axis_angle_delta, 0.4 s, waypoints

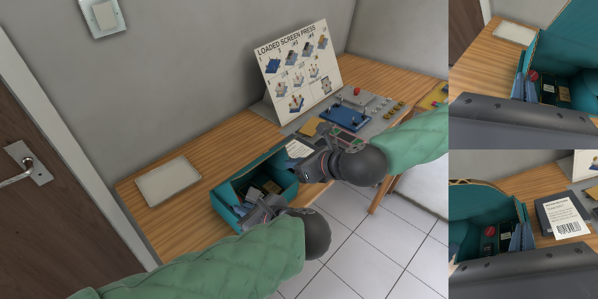R 809 -100 130, 80 14 -59, 16 -99 -2, 2. L 775 87 107, 83 17 -54, 22 -98 2, 2. Base. Camera 462 251 639, 67 -30 -68, -48 -87 -9

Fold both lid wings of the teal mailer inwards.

right position: 0.0 0.0 -0.2; rotation: -0.54 0.83 0.12 0.3; gripper: 0.4
left position: -0.1 0.1 0.0; rotation: 0.34 0.77 -0.54 0.2; gripper: 0.4
base: 0.0 0.0 0.0
